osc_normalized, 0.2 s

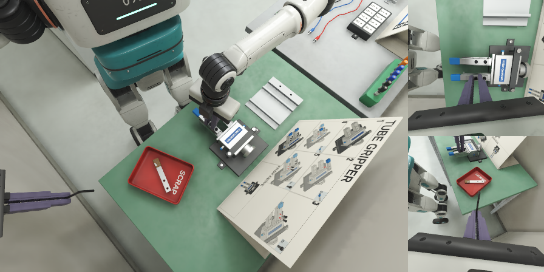R 404 -364 141, 16 55 -82, 96 -28 0, 4. L 385 73 63, 0 0 -100, 92 40 0, 13. Base. Camera 605 -102 703, -28 20 -94, 51 86 3

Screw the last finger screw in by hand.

[0.000, 0.000, 0.000, 0.000, 0.000, 0.000, 1.00, -0.001, 0.001, 0.026, 0.000, 0.000, 0.251, 0.79, 0.000, 0.000, 0.000]
